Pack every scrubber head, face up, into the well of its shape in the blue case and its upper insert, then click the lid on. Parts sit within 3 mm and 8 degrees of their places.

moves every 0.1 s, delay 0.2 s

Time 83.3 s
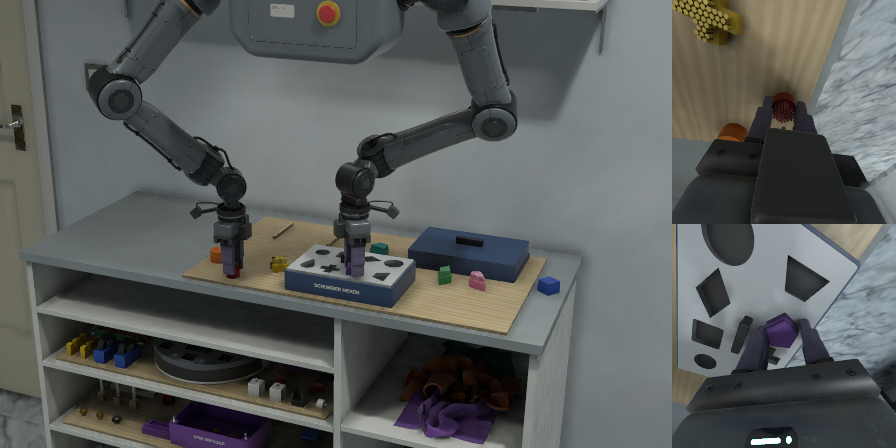C520 R510714761500600500526500403044e583617748 L438725786500600500462500408032e383608751

R500484500 L501485500
R503478501500500500505 L507472501
R509479503 L517459503
R521485508500498499500 L531455504
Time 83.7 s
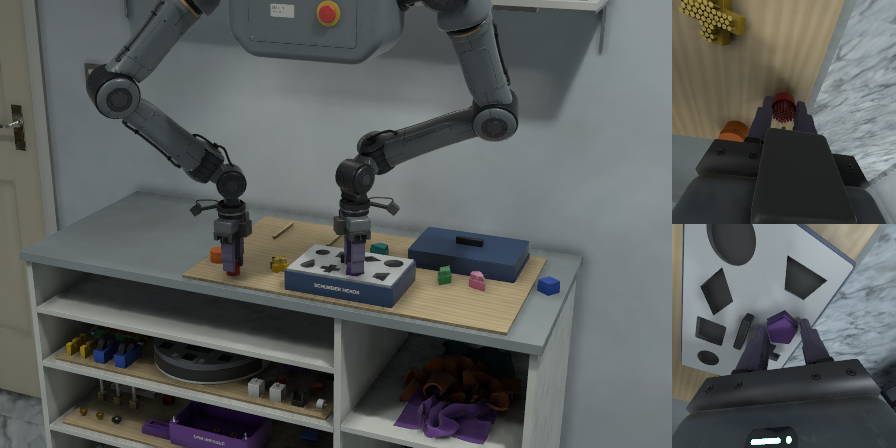C520 R510710761500600500526500403044e584617748 L438721786500600500462500408032e381607750

R536493513500497499500 L545461505e524517486
R549499516500495500500 L556474506
R556500518500494500500 L560489507
R557500520500493501500e539470498 L559497508
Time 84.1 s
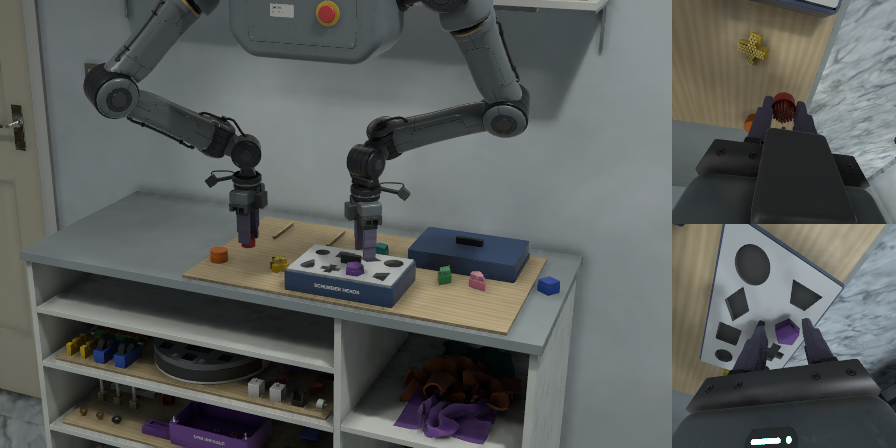C520 R519704764501600500528500404049e591614747 L450703787500600500462500408032e384608746

R557500520500493501500 L558500508
R555501519500494500500 L553500506
R552503518500495500500 L544500505
R542510515500496500500 L531504503
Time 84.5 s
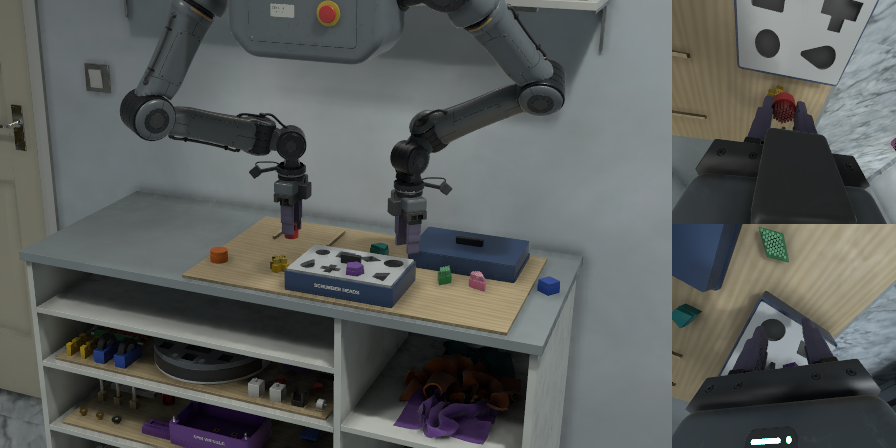C520 R544704773500600500538500408049e608601746 L477701791500600500462500408032e402620751

R531521511500497500500 L519510502
R517525506 L508515501
R507519502 L502517501
R502511501 L500514500
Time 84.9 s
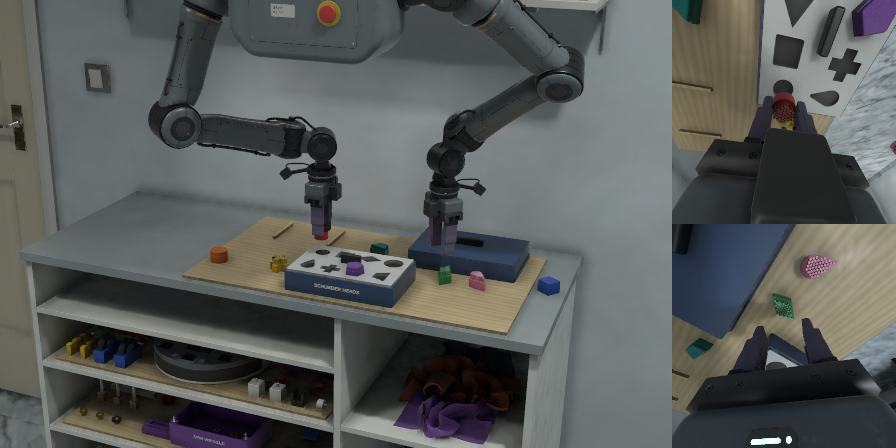C520 R564709779500600500544500410049e614596743 L492703792500600500462500408032e413626758

L500509500
L500505500
hold
hold
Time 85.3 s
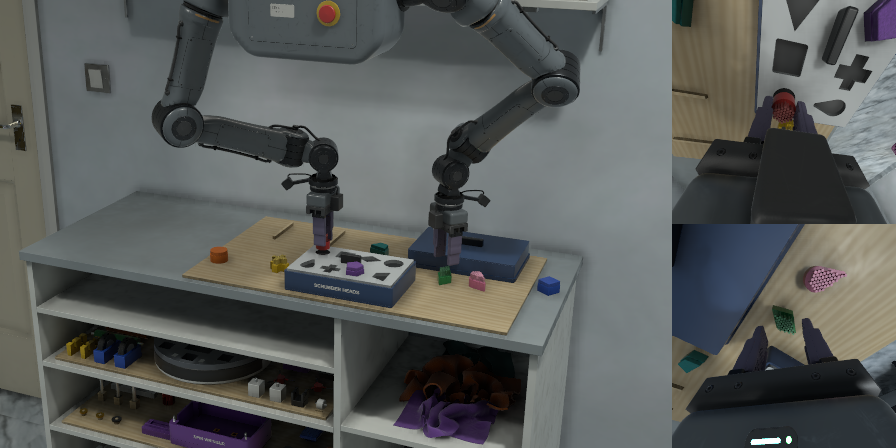C520 R566714780500600500544500410049e613597743 L492709793500600500462500408032e413626762

hold
hold
hold
hold
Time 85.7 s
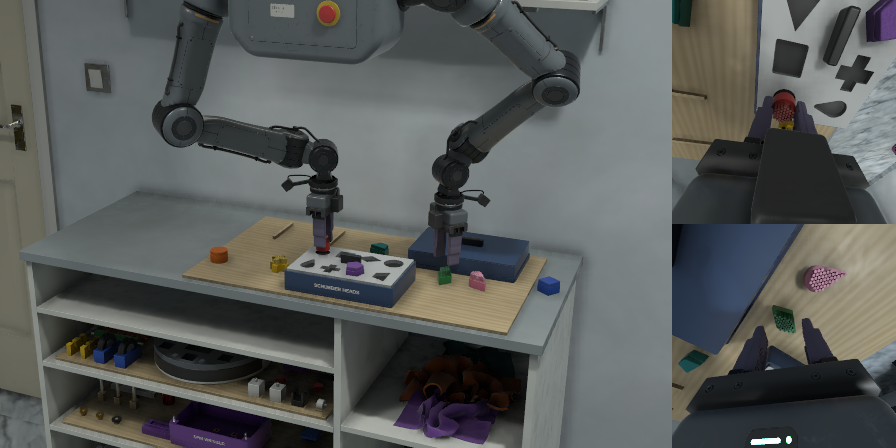C520 R566714780500600500544500410049e613597743 L492709793500600500462500408032e413626762

hold
R499507499 L500503500
R498513498 L500505499
R498517498
